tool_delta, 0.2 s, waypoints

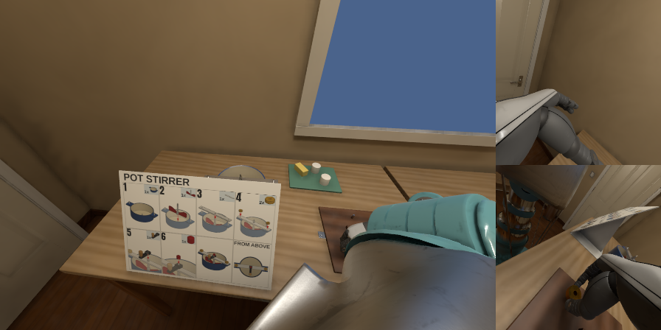R 306 519 224, 0 100 0, -99 0 11, 12, tips 15 27 124, 16 66 125, 7 44 69. L -431 31 179, 56 45 70, 77 3 -64, 96, tips 15 12 123, 21 -106 124, 4 -106 125. Base. Head -40 40. Camera 554, 0 64 77, 100 0 0

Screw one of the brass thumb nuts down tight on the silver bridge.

R483539481500500497488t501512497i501490497m500500498 L500500500
